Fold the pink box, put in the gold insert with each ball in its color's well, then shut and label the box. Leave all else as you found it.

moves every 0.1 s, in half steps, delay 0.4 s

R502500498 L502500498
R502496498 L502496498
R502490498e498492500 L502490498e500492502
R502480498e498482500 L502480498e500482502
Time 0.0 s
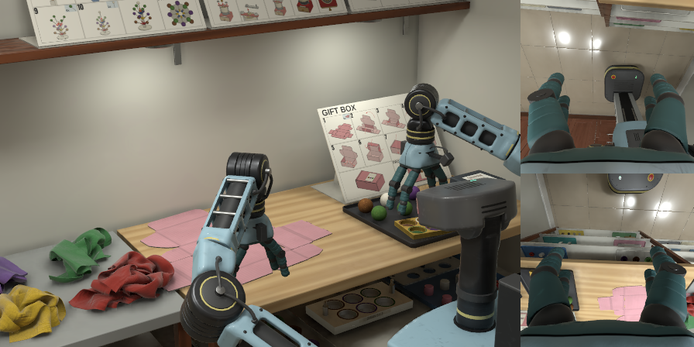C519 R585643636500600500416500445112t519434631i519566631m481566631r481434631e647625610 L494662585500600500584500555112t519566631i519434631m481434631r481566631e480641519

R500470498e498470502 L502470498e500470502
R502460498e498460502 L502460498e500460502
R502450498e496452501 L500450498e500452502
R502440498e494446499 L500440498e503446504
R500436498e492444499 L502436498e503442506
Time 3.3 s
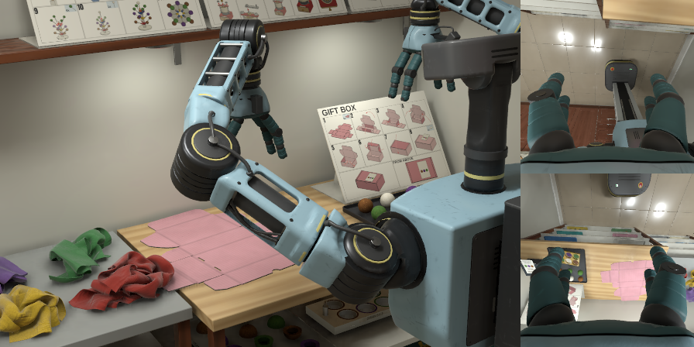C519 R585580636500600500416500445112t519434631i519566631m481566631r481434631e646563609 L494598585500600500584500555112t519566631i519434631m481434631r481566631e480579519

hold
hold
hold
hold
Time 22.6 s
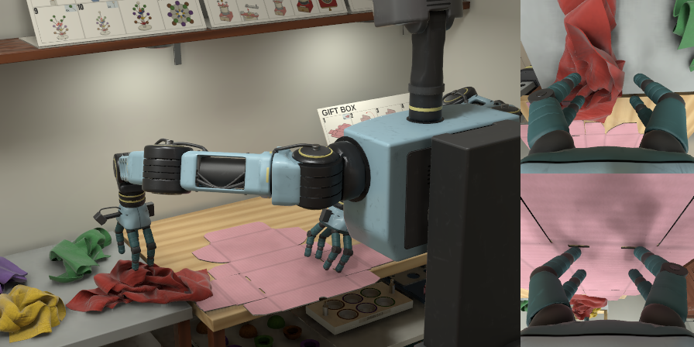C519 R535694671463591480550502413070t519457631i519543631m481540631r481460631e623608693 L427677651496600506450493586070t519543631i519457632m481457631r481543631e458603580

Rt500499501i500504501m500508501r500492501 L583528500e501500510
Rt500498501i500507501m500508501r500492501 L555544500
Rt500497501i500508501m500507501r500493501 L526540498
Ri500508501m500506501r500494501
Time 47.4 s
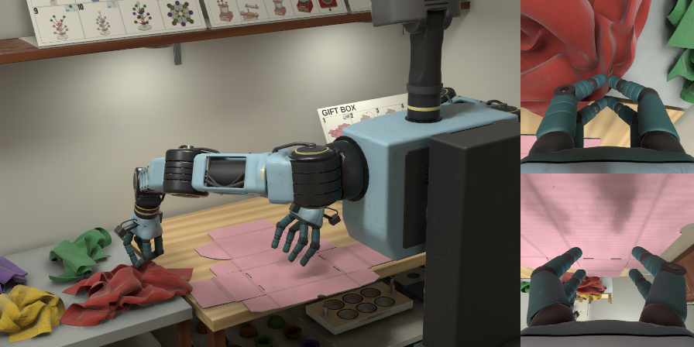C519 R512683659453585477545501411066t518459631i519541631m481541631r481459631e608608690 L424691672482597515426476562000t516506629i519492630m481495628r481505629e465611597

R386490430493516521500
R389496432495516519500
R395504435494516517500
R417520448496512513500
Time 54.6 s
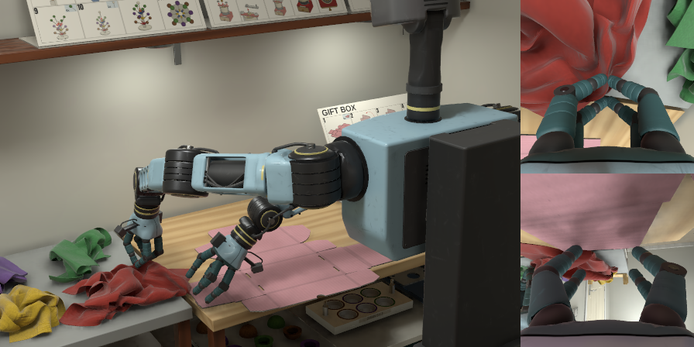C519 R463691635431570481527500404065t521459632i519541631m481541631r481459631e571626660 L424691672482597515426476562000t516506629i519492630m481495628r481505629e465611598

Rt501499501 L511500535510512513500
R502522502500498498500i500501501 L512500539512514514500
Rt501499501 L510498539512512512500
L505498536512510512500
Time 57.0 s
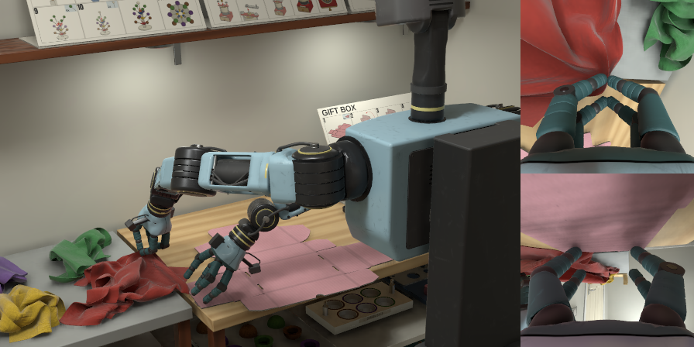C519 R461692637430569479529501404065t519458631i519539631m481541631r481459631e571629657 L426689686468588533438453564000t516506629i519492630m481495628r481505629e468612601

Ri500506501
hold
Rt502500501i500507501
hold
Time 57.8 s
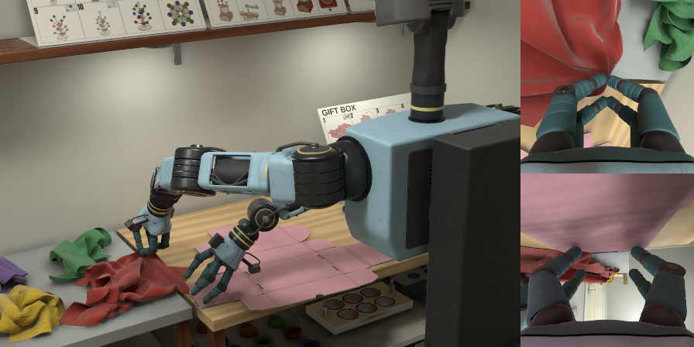C519 R461692637430569479529501404065t519458631i519540631m481541631r481459631e571629656 L426689686468588533438453564000t516506629i519492630m481495628r481505629e467612601

hold
hold
Ri500508500
hold
Ri500509500
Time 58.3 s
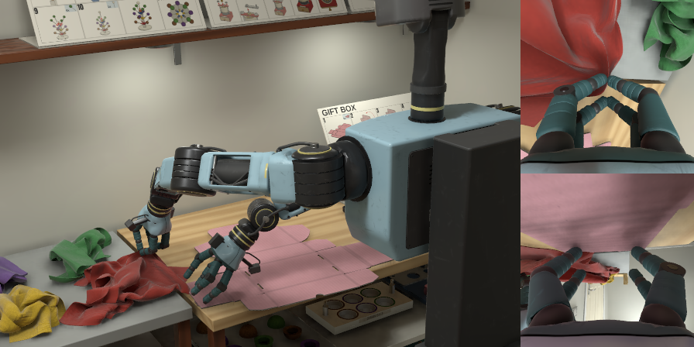C519 R461692637430569479529501404065t518459631i519540631m481541631r481459631e571629657 L426689686468588533438453564000t516506629i519492630m481495628r481505629e468612601

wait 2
Rt503500501
L497500505
R506520497 L497494507
Ri500509500 L497488509500500502500
L497482509
Ri500510500 L497478509
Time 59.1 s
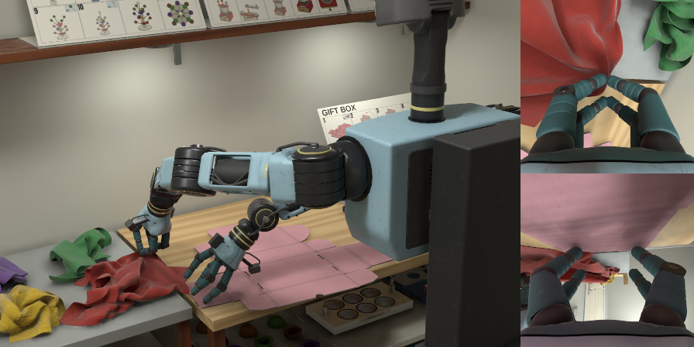C519 R461692637430569480529501404065t519459631i519540631m481541631r481459631e571629656 L426689686468588533438453564000t516506629i519492630m481495628r481505629e468612601

L496478511
R504520497 L496478511502500500500
L496478511
L496476511502500502500
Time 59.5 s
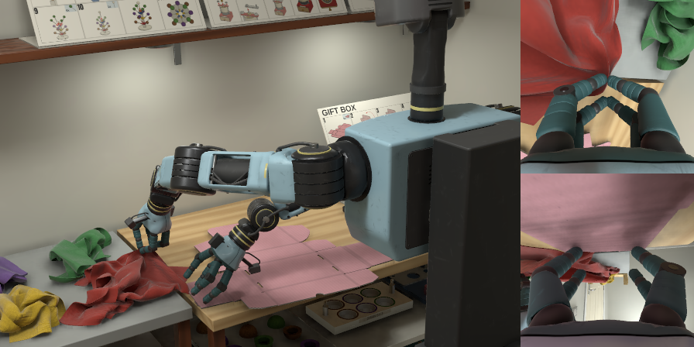C519 R461692637430569480529501404065t519459631i519540631m481541631r481459631e571628657 L426688687467588533439453564000t516506629i519492630m481495628r481505629e468611602

Rt502500500 L496476511
L496478511
Rt502501500
hold
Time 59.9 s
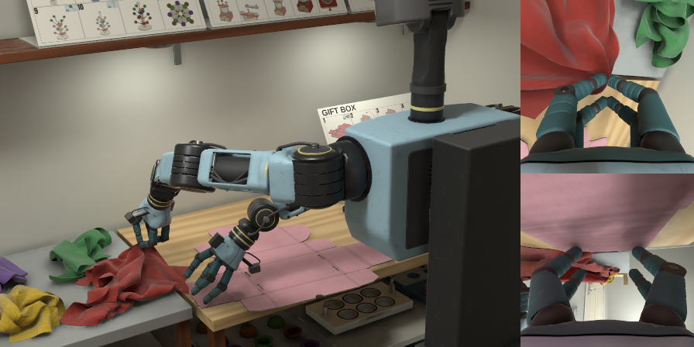C519 R461692638430569480529501404066t519459631i519541631m481541631r481459631e571628657 L426685688467588534439453563000t516506629i519492630m481495628r481505629e467610602

L497494507
hold
hold
Rt501502501
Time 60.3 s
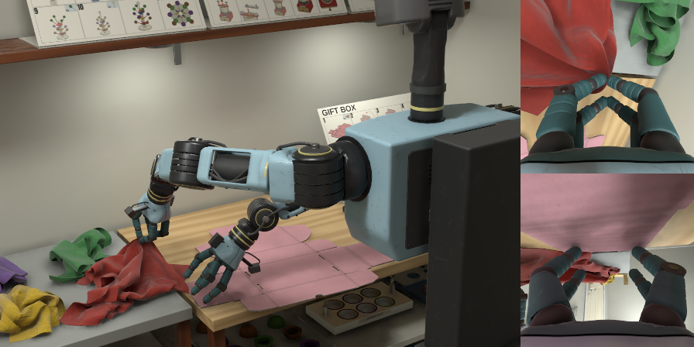C519 R461692638430569480529501404066t519458631i519541631m481541631r481459631e571628657 L426682688466588534439452563000t516506629i519492630m481495628r481505629e467608602

Ri500510499
Rt501503501
Ri500509499 L497494507
Rt500504500i500497500m500495500r500505500 L497488507
Rt500507500i500489500m500489499r500511499 L497480509
Rt500511499i500484499m500485498r500515498 L495474509
R505518495i500489500m500490499r500510499 L497472507
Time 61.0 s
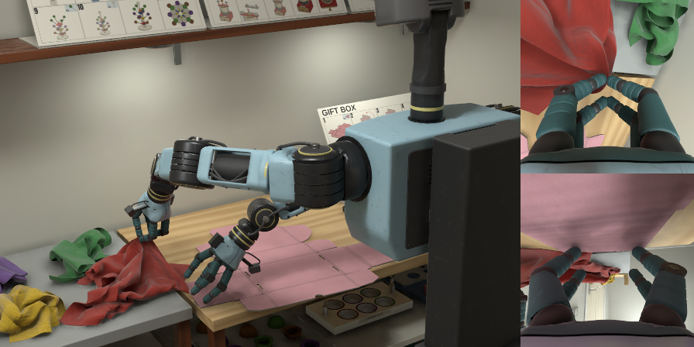C519 R461692638430569480528501404067t518458631i519541631m481541631r481459631e571628657 L426681689466588534439452563000t516506629i519492630m481495628r481505629e467608602

Rt502508500i500495500m500499500r500501500 L497472507
Rt501500500i500501501m500505500r500495500 L501474504
Rt501499501i500502501m500507501r500493501 L500474502
Rt501498500i500504501m500507500r500493500 L500474502
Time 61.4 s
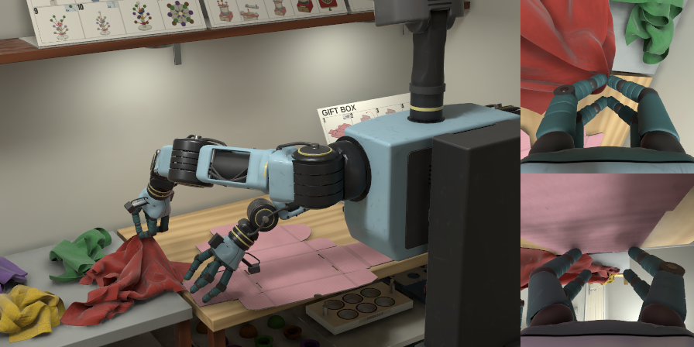C519 R461693637431569479529500404055t517462631i519533630m481530630r481470630e571629657 L425678689466588534439452563000t517506629i519492630m481495628r481505629e467607602

Rt501497500 L500474502
Ri500505501m500504500r500496500 L500474502
Ri500506501 L500474502
Rt501497501r500498501 L502478502
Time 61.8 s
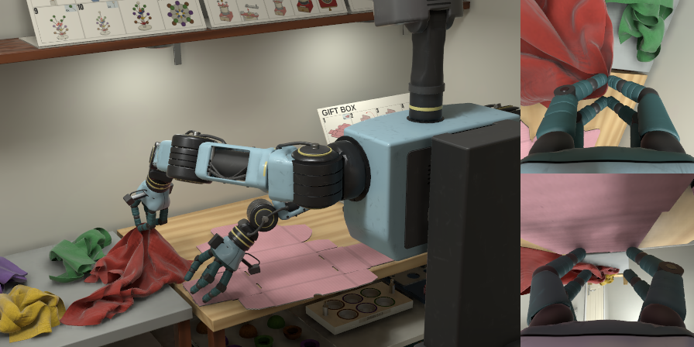C519 R461693637431569478529499404053t517464631i519533630m481533631r481467631e571629657 L425674690466588534439452563000t517506629i519492630m481495628r481505629e467605601

Rm500502500r500498500 L502484502
Rt501496501
Ri500507501
hold
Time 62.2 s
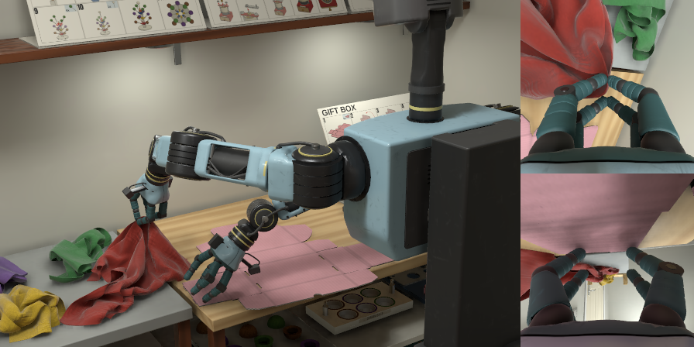C519 R461693637431569478529499404053t517464630i519533630m481538631r481463631e571629657 L425670690466588534439452563000t517506629i519492630m481495628r481505629e467603601

hold
hold
hold
L498502502
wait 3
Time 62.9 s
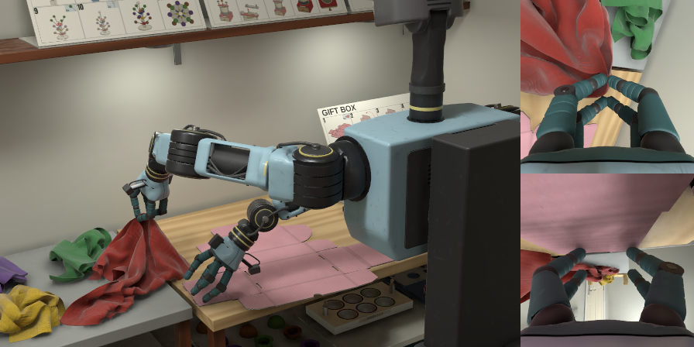C519 R461693637431569479529499404053t517464631i519533630m481539631r481461631e571629657 L425668691466588534439452563000t517506629i519492630m481495628r481505629e466602601

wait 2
R506492499m500501500r500499500 L492494477495502495500
R506468499t501495500i500508501m500502500r500498500 L483486456491504491500
R504444499t501494500i500509501m500503500r500497500 L478478437488504486500
R510428500t501498500i500504500m500501500r500499500 L481474430486506486500
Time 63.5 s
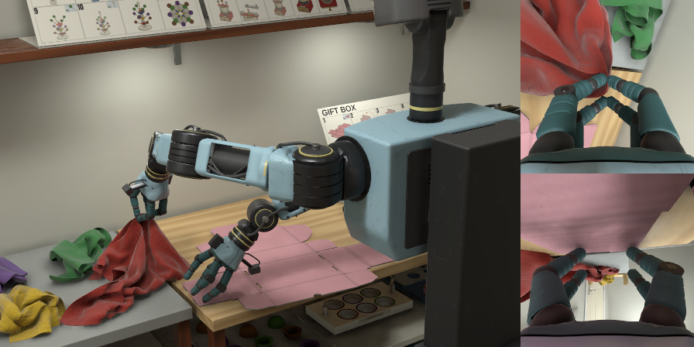C519 R461693637431569479529499404053t517464631i519533630m481539631r481461631e571629657 L425668691466588534439452563000t517506629i519492630m481495628r481505629e467603601

R545442517503498495500i500501500 L485478425485506484500
R585464538504496489500 L484484423483506484500
R614486556506494485500e571454592 L484496423483506484500
R627494564505494481500 L487504425482508487500
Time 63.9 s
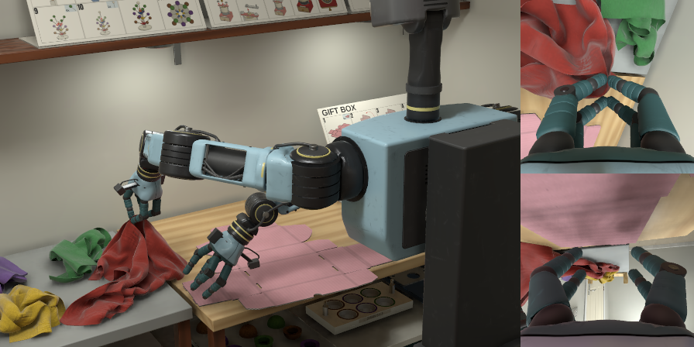C519 R461688637431569479529500404066t518459631i519541631m481541631r481459631e571626659 L422667685471591531438458566000t517506629i519493630m481495628r481505629e464601598

R631498563505494481500 L489512425484508486500
R631498563505494479500 L489518425484508486500
R633498561507494479500 L490528435486506488500
R631498563507492479500 L494538448486506490500
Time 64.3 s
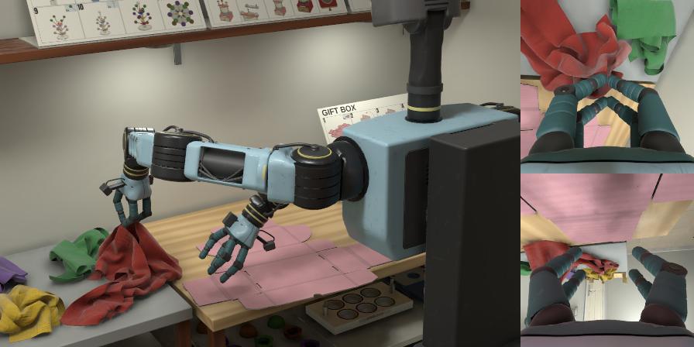C519 R471682642434573480530501405066t519459631i519541631m481541631r481459631e578618671 L419665674479595525437468571000t517506629i519493630m481495628r481505629e461600591

R631498563507492481500e594470544 L497548466
R631500563505494481500e591466537 L499554478493502495500
R631500563505494479500e594470530 L500558488
R629502561505494479500e590476523 L500558490496500499500
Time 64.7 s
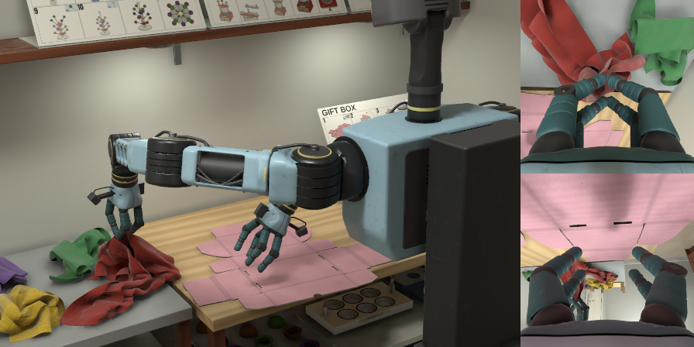C519 R494682654444580481533501406066t519459631i519541631m481541631r481459631e592611684 L417668661488598516439480576000t517506629i519493630m481495628r481505629e459601585

R620506557505494481500 L501558492
R609516550504494485500 L501554492498500498500
R589530539502496490500 L503538495
R567540528 L504520497
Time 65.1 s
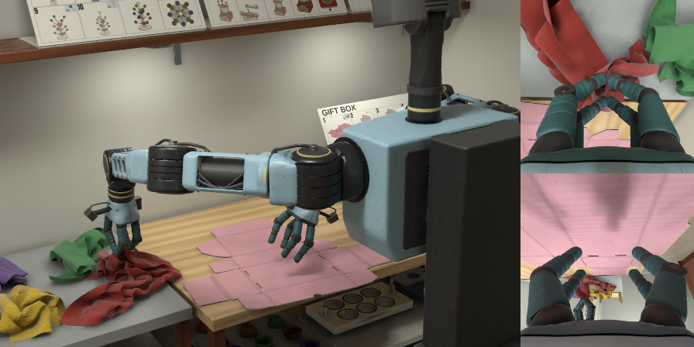C519 R515682664453586482536501407066t519459631i519541631m481541631r481459631e608606691 L416677657491599512439485578000t517506629i519493630m481495628r481505629e459604585

R541534516
hold
hold
hold
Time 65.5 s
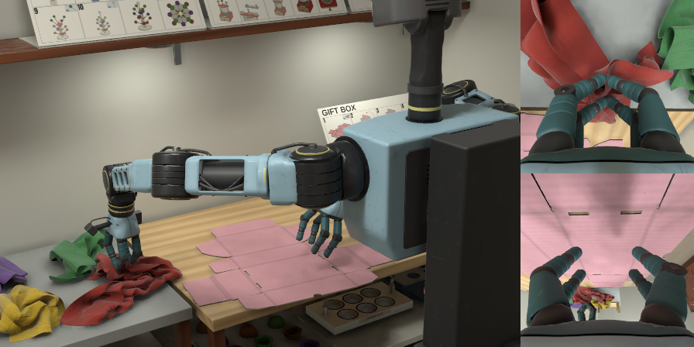C519 R531685672459590483539500408066t519459631i519541631m481541631r481459631e622604693 L416685657492599511439486578000t517506629i519493630m481495628r481505629e460609588

hold
hold
hold
L504496497
L506496497
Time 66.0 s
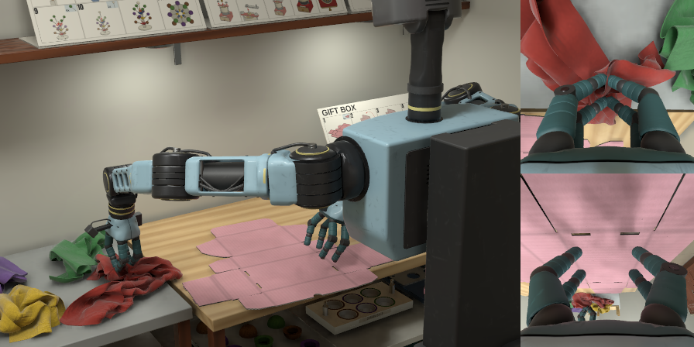C519 R535688674461590483539500408066t519459631i519541631m481541631r481459631e625606693 L416686657492599511439486578000t517506629i519493630m481495628r481505629e460609588

hold
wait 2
R504508499500500498500 L505504495
R506516501 L507510493
R508524501498498498500 L509514491498498502500
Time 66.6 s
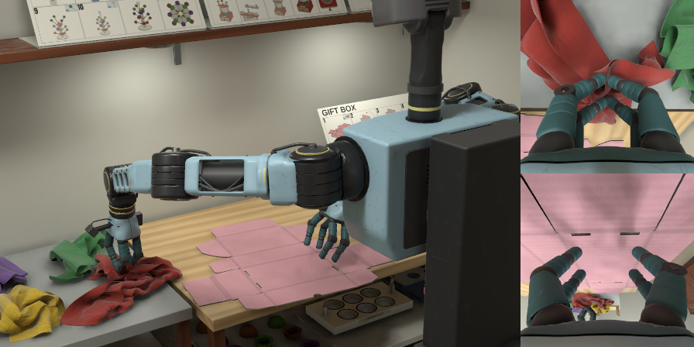C519 R535688674461590483539500408066t519459631i519541631m481541631r481459631e625606693 L416686656492599511439486578000t517506629i519493630m481495628r481505629e460609588

R509524503498498498500 L509514493i500535474m500531477r500469476
R506518501 L507510495t501488492i500524484m500520486r500480486
Lt501508500i500499498m500495499r500504499
Lt501522502i500479501m500477502r500523502
Lt502524503i500475502m500475503r500525503
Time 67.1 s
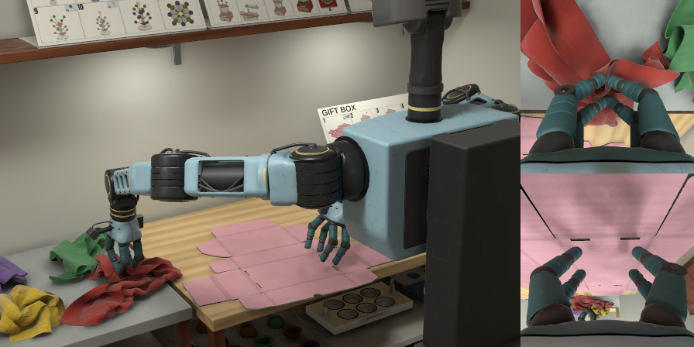C519 R535690674462591483539499408066t519459631i519541631m481541631r481459631e625607693 L417687656492599511439486578000t517506629i519493630m481495628r481505629e460609587

Li500478502
Lt501506500i500490500m500488501
Li500497500
Lt500499500m500498500
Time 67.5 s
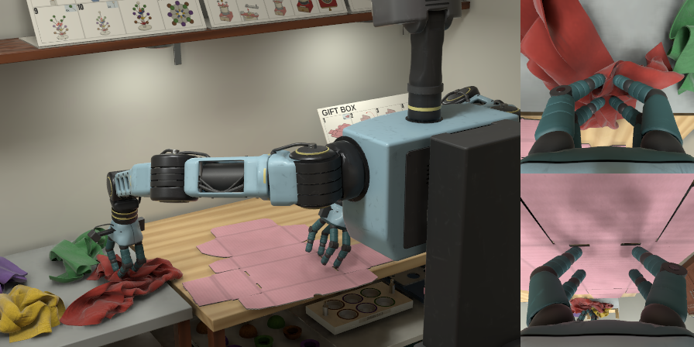C519 R536693674462591482540498408066t519459631i519541631m481541631r481459631e625608693 L417689655491599511438486578020t517521630i519484630m481484629r481516630e460610587

hold
hold
hold
L504494497t500506500i500494500m500494500r500506500
L504472497500502500500t500513500i500488500m500488500r500513500
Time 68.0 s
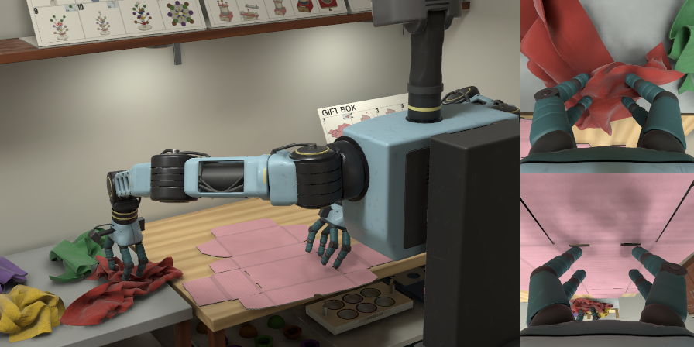C519 R536693674462591482540498408066t519459631i519541631m481541631r481459631e625608693 L417689655491599511438486578045t519531631i519469631m481469631r481530631e460610587

L503446495500506500500t500511500
L503424495500508500500
L503416493500508500500
L503414495500508500500i500498500
L511418494500508500500
L547442491498506498500e496464470
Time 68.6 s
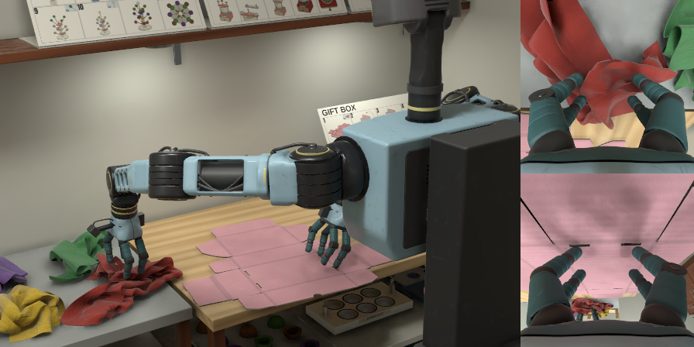C519 R535693674462591482540498408066t519459631i519541631m481541631r481459631e625608693 L417684655491599511440486579066t519542631i519459631m481459631r481541631e459608585

L586470483498504498500
L618492478495504497500
L632502474
L636504475495502495500
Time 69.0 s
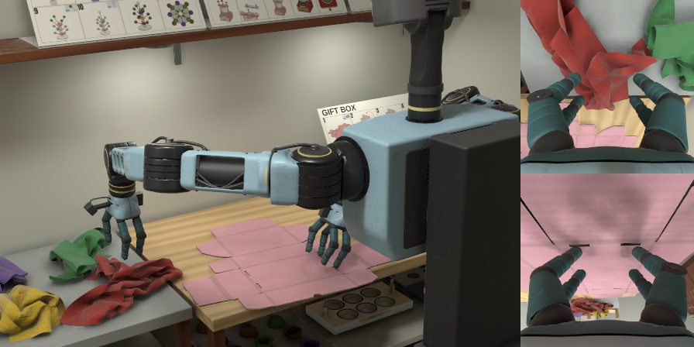C519 R536693674462591482540498408066t519459631i519541631m481541631r481459631e625608693 L418672655491599511443486581069t519543631i519457631m481458631r481543631e458602582

L638506475495502495500
L638506475495502495500
L638506475493502495500
L638506475
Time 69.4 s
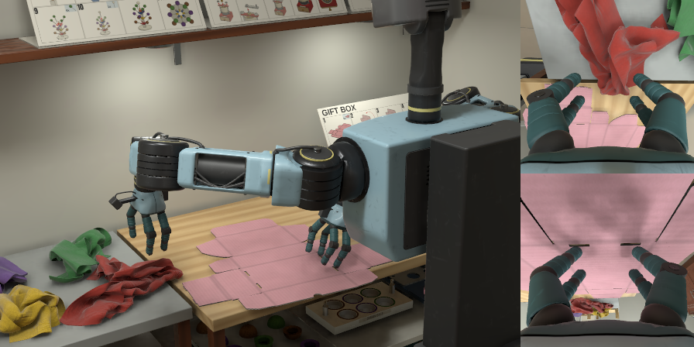C519 R536693674462591482540498408066t519459631i519541631m481541631r481459631e625608693 L436669651492599510445487583069t519543631i519457631m481458631r481543631e456598573

L638506475495504495500
L638506475495504495500e503490520
L638506473495504495500e504490530
L636506473493502495500
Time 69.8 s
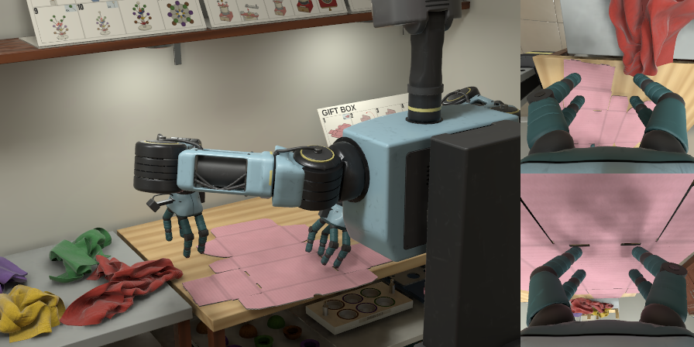C519 R536693674462591482540498408066t519459631i519541631m481541631r481459631e625608693 L457670648494600508446490583069t519543631i519457631m481458631r481543631e456597569

L638506475
L638506475495502495500
L638506475495504495500
L638506475
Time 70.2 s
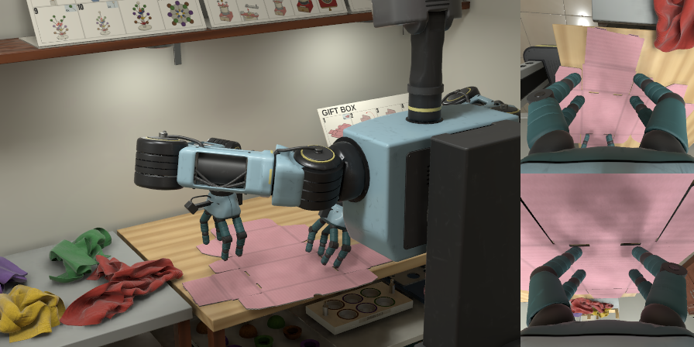C519 R536693674462591482540498408066t519459631i519541631m481541631r481459631e625608693 L479670644495600506447493585069t519543631i519457631m481458631r481543631e456596570

L638506475495504495500
L638506475e532496588
L632506476495502495500
L596506479
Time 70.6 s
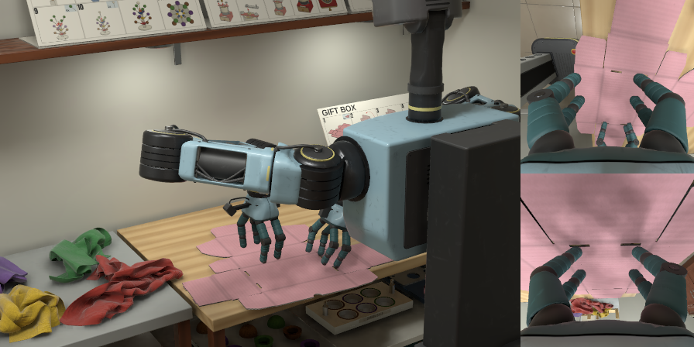C519 R536693674462591482540498408066t519459631i519541631m481541631r481459631e625608693 L501671640497600503448496585069t519543631i519457631m481458631r481543631e458596578

L555502488
hold
hold
hold
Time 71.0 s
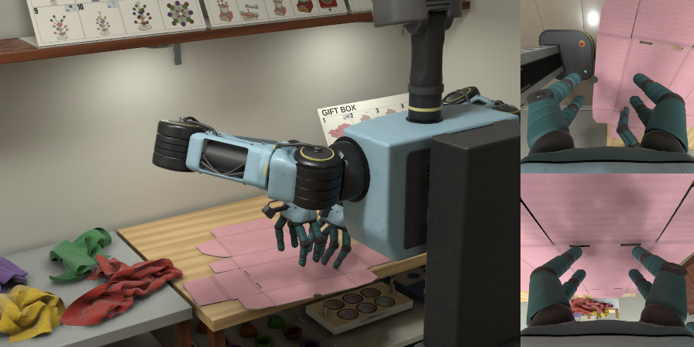C519 R536693675462591482540498408066t519459631i519541631m481541631r481459631e625608693 L522672636498600501449499586069t519543631i519457631m481457631r481543631e462595592

L502500498
hold
hold
L502502498
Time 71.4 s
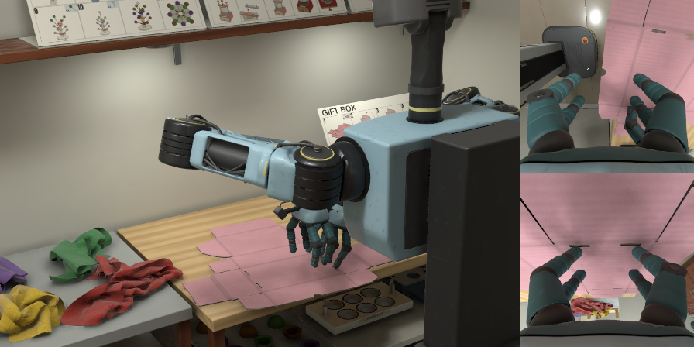C519 R536693674462591482540498408066t519459631i519541631m481541631r481459631e625608693 L526672635500600500449500586069t519543631i519457631m481458631r481543631e464595596

L500502498
hold
hold
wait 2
R501504496
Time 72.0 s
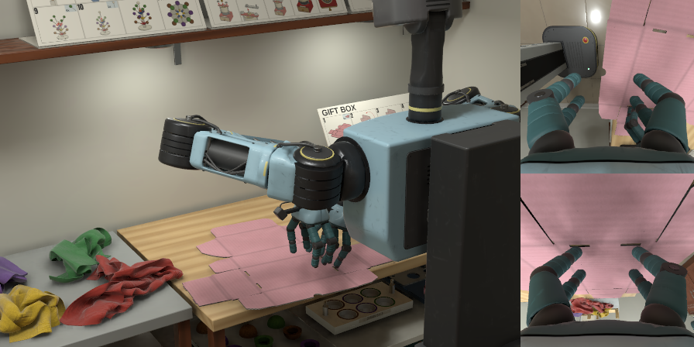C519 R536693675462591482540498408066t519459631i519541631m481541631r481459631e625608693 L526673635500600500449500586069t519543631i519457631m481458631r481543631e464595596

R501508494
R501510494
hold
R502504498
R502506498
R501508496500496500500t499500500
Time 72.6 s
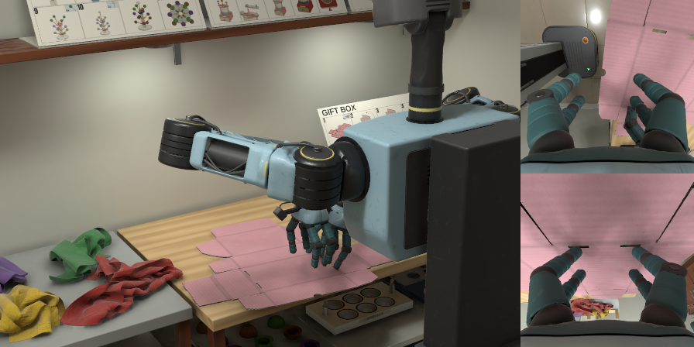C519 R536693674462591482540498408066t519459631i519541631m481541631r481459631e625609693 L526673635500600500449500586069t519543631i519457631m481458631r481543631e464596596

R501510494500492500500
R501508492500488500500
R499508490500488500500
R499508490498486500500t500501501
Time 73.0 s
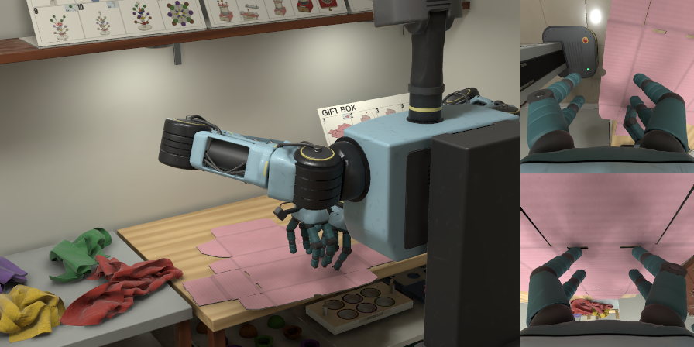C519 R536694674462591482540499408066t519459631i519541631m481541631r481459631e624609693 L526673635500600500449500586069t519543631i519457631m481458631r481543631e464596596

R500510488498486498500t500502501
R500510488498486498500t501502501i500501501
R500510488498486498500t501503501
hold
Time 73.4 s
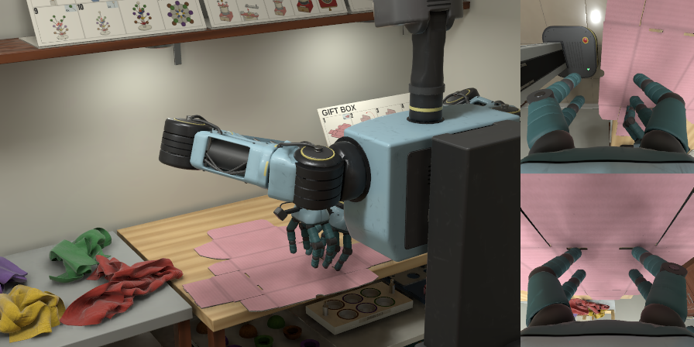C519 R536694673463591481544500410066t518458631i519541631m481541631r481459631e624609693 L526673635500600500449500586069t519543631i519457631m481458631r481543631e464596596

Rt500504501
Ri500503500
Rt499505501
hold
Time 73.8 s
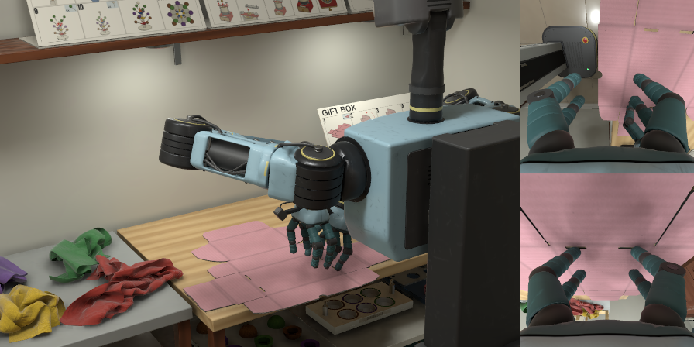C519 R536694673464591480550500413066t519457631i519540631m481541631r481459631e623609693 L526673635500600500449500586069t519543631i519457631m481457631r481543631e464596596

Ri500503500
Rt500505500i500503500
R501504494496498501500t500506500 L500518498505502503500
R498488500498502500500i500503500 L500554498511502508500
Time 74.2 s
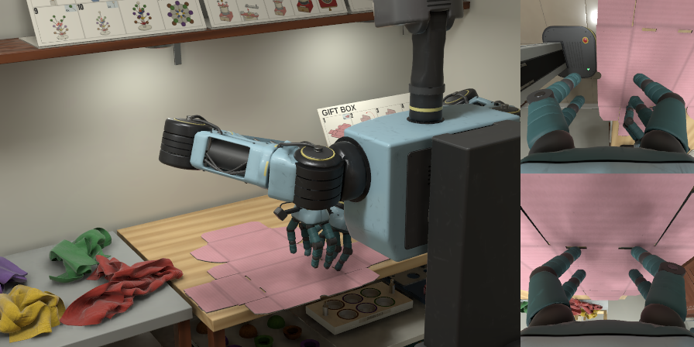C519 R536694673464591479551501414066t519457631i519540631m481541631r481459631e623609693 L526673635500600500449500586069t519543631i519457631m481458631r481543631e464596596

R490478512498504500500i500503500 L500588498520504513500
R474474530t500502500 L501604496526504514500
R462480544500504500500t500497500i500499500 L503600493531504516500
R451490552t500496500 L505588491531502516500e516552526
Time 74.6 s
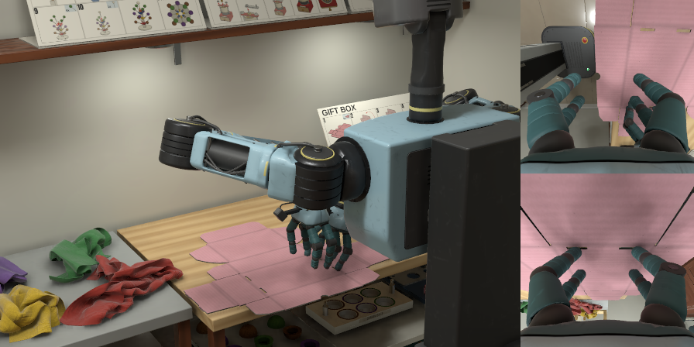C519 R536694672464591479551500414065t518459631i519541631m481541631r481459631e623610693 L526674635499600501450499586069t519543631i519457631m481457631r481543631e464596596

R446496555 L503570495528500514500e520546525
R442498555500500502500 L497550509524500511500e515532518
R451504548 L492530515515500508500
R468512531 L492516513
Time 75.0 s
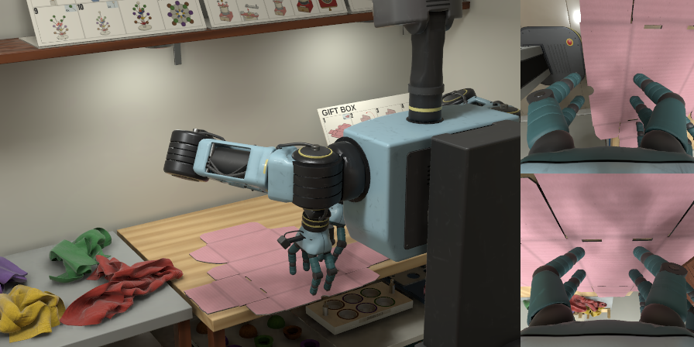C519 R531691677464591479549500413065t518461631i519543631m481541631r481459631e622609693 L526690635491599514452483586069t519543631i519457631m481457631r481543631e466603600

R486522514
R497528505
R502526500 L500490500
R502518498 L499472504
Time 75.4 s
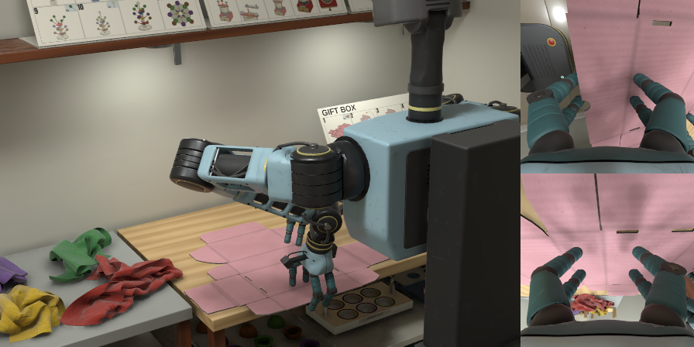C519 R522691686464591479549499413066t518459631i519542631m481541631r481459631e614612692 L525698637485595526453470583070t519543631i519457631m481457631r481543631e469609604

L496456511
L491448520495500497500i500501500
L486448528491500495500
Ri500500501 L481452535487500492500i500505500
